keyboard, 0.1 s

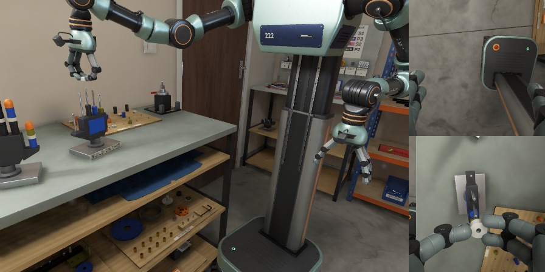R -372 131 791, -8 100 4, -89 -9 46, 10, tips 0 -14 128, 12 13 130, -12 12 130. L 434 349 676, 0 100 0, -66 0 75, 126, tips 0 75 145, 12 -74 147, -12 -74 147. Base. Camera 1226, 1 36 93, 100 -4 0

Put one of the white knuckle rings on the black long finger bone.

R> f6 x10
